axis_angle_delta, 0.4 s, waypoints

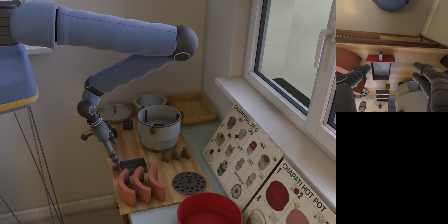R 440 -143 867, 37 -1 -93, 25 96 9, 110, tips 0 -67 177, 15 65 178, -15 65 178. Camera -97 -1410 1847, 47 73 -50, 84 -54 1

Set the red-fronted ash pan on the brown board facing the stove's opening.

position: -0.2 -2.8 -2.6; rotation: -0.89 -0.40 -0.22 8.1; gripper: 10.9; thumb: 0.0 0.1 0.0; index: 0.0 -0.1 0.0; middle: 0.0 0.0 0.0
